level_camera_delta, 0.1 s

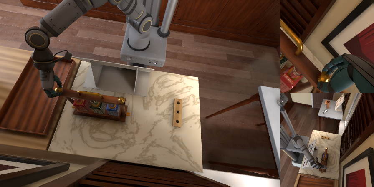R -311 546 235, 0 100 1, -12 1 -99, 22, tips 12 21 104, 20 55 105, 6 56 105. Base. Camera 802, 7 92 39, 100 -8 0

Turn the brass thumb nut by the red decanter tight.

R500500500500574501485t502512497i499495499m499495498 B500500500
